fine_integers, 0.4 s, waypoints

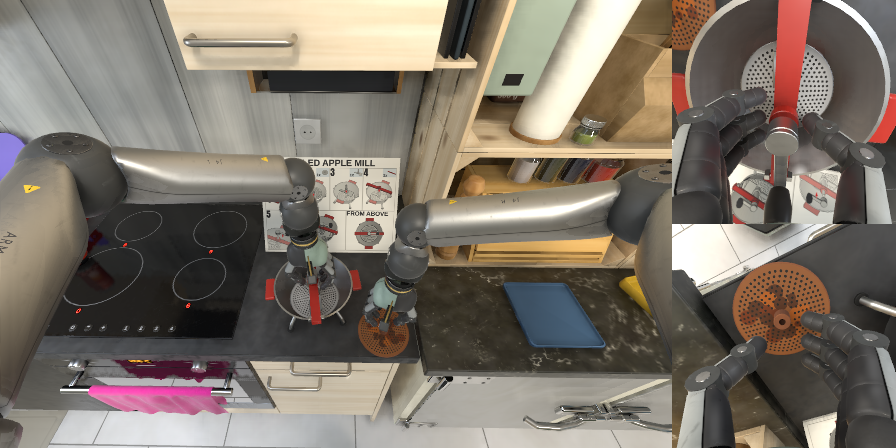R 465 -125 50, 1 3 -100, 34 94 3, 33, tips 0 -26 145, 23 24 147, 0 24 147, -23 24 147. L 546 58 94, -1 -5 -100, -13 99 -5, 35, tips 0 27 145, 23 -25 146, 0 -25 146, -23 -25 146. Base. Camera 138 -1 699, 71 0 -71, 0 -100 0
46498,-12546,4991,5425,30935,550,3263,0,-2599,14527,2303,2435,14654,0,2434,14673,-2303,2438,14662,54553,5810,9403,1985,-31220,838,3458,0,2732,14508,2303,-2478,14614,0,-2496,14625,-2303,-2504,14634,0,0,0

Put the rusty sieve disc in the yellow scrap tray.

46514,-12539,4983,5424,30934,561,3233,0,-2556,14517,2303,2449,14649,0,2369,14676,-2303,2451,14656,54599,5795,9887,1989,-31323,430,3461,0,2640,14506,2303,-2489,14609,0,-2507,14619,-2303,-2516,14628,-2,-10,-1
